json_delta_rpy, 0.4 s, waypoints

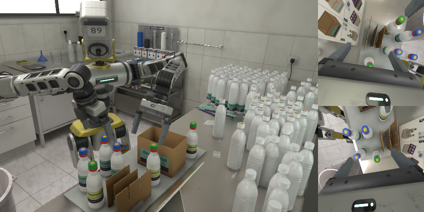R 450 -208 294, -7 25 -96, 96 27 0, 110. L 541 -65 270, 12 -45 -88, -97 -26 0, 110. Base. Camera 1136 -494 687, -72 58 -38, 62 79 3

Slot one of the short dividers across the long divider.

{"right": {"position": {"x": 8.0, "y": 1.5, "z": -38.9}, "rotation": {"roll": 0.1, "pitch": 0.0, "yaw": 0.1}, "grip": 0.38}, "left": {"position": {"x": 18.0, "y": -16.4, "z": -37.2}, "rotation": {"roll": -0.3, "pitch": 0.0, "yaw": 0.2}, "grip": 0.32}}
